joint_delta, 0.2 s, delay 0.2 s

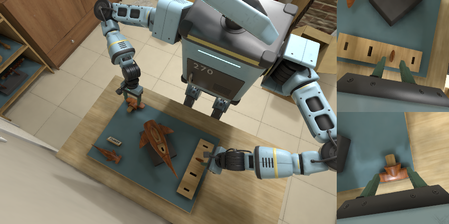R joints 38 86 -64 138 -135 63 62, 278 -359 86, 25 -1 -97, 2 -100 1, 74. L joints 105 44 -125 113 -88 36 -26, 390 139 102, 1 -42 -91, -100 -3 0, 38. Torso joints 505. Base. Camera 625 60 1030, -37 -20 -91, -48 88 0

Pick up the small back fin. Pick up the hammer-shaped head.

R480458488445473477491500 L458464496468462472526500 B500500500
